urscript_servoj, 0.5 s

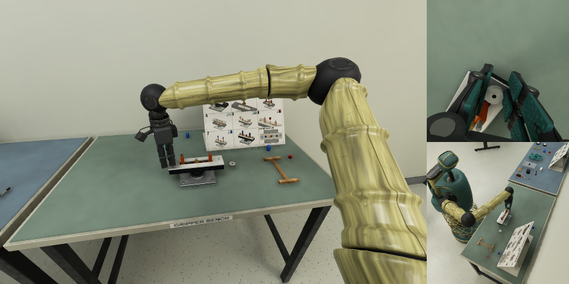R joints 119 26 73 105 115 81 -27, 666 23 96, -1 0 -100, 98 18 -1, 27. Torso joints 465. Head -14 32. Camera 137 -22 485, 82 -21 -53, -24 -97 0
servoj([2.0778, 0.4614, 1.2793, 1.8329, 2.0072, 1.4217, -0.4779])
rq_move(194)
set_torso([0.465])
set_head([-0.2471, 0.5559])

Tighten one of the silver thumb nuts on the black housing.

servoj([2.1784, 0.4221, 1.1298, 1.7921, 2.0949, 1.3309, 0.5316])
rq_move(216)
set_torso([0.466])
